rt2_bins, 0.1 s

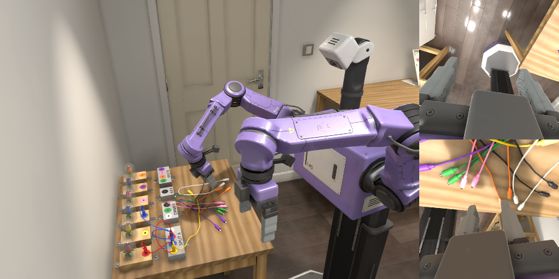R 451 -282 118, -36 -10 -93, 27 -96 0, 36. L 531 249 382, 0 0 -100, 0 -100 0, 94. Base. Camera 798 718 882, -30 -83 -47, -93 36 -6

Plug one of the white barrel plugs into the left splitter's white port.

0 117 116 123 122 146 134 157 128 128 128 128 128 128 0 128 128 128
